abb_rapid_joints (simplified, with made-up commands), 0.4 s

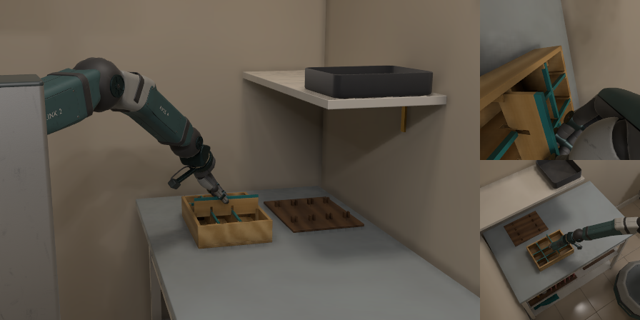R joints 46 71 52 7 -53, 604 -598 890, -9 -60 -80, 99 -12 -2, 0, tips 15 39 125, 23 54 125, 7 54 125. Torso joints 673. Base. Camera -867 -62 1350, 91 -36 -22, -37 -93 0
MoveAbsJ [46.5,71.3,51.7,7.3,-52.5], v10, fine, tool0;
g_MoveTo 0.0;
Set_thumb [15.3,39.3,124.6];
Set_index [23.2,54.4,124.8];
Set_middle [7.4,53.8,124.8];
Set_torso [672.7];
Set_base [0.0,0.0,0.0];

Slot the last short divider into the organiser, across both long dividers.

MoveAbsJ [46.5,72.1,51.8,6.2,-53.2], v20, fine, tool0;
Set_thumb [15.6,55.2,118.8];
Set_index [21.3,46.4,121.3];
Set_middle [5.7,45.6,120.8];
